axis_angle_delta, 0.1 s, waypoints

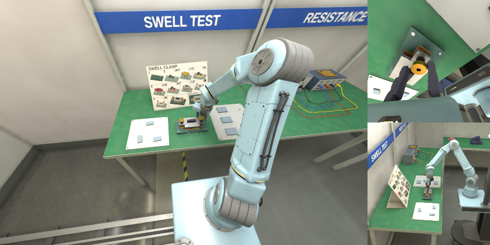R 498 -18 78, 0 -1 -100, -65 -76 0, 40. Base. Head -8 50. Camera 16 174 636, 64 -9 -76, -13 -99 0

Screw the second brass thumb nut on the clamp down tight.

position: 0.4 0.1 -0.1; rotation: 0.00 0.00 1.00 9.0; gripper: 1.9
base: 0.0 0.0 0.0
head: -0.2 0.0
